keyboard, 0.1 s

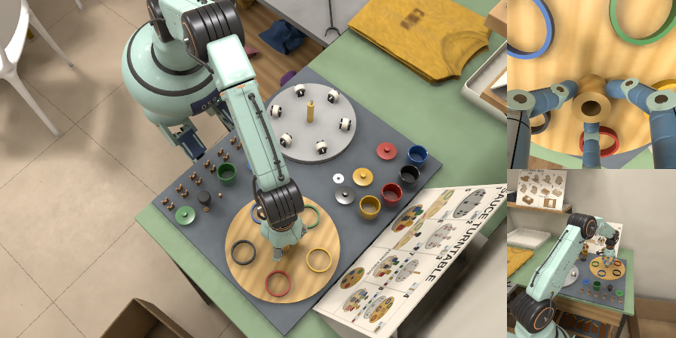R -7 1122 365, 0 100 0, 72 0 -70, 34, tips 0 -25 147, 22 13 147, -21 12 148. Base. Camera 1171, -6 89 45, 100 7 0

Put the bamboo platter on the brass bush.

> x18 thumb 0 12 -6 index -14 -8 -8 middle 14 -8 -9
